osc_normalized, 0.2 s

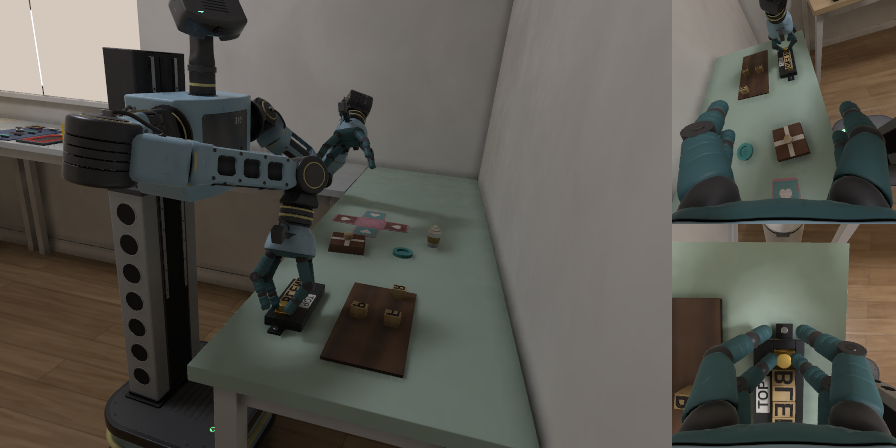R 424 -334 44, 4 -41 -91, -100 -8 0, 24, tips 19 -20 131, 19 20 131, -19 14 132, -19 -14 133. L 395 81 208, 12 -82 -56, -97 3 -26, 112, tips 19 66 131, 19 -66 131, -19 -66 131, -19 66 131. Camera 680 -917 428, -27 90 -35, 95 31 8

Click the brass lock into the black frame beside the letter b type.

[0.001, 0.003, -0.024, 0.000, 0.000, 0.000, 0.57, 0.000, 0.000, 0.000, 0.000, 0.000, 0.000, 0.000, 0.000, 0.000, 0.000, 0.000, 0.000, 0.000, 0.000, 0.000, 0.000, 0.000, 0.000, -1.00, 0.000, 0.000, 0.000, 0.000, 0.000, 0.000, 0.000, 0.000, 0.000, 0.000, 0.000, 0.000]
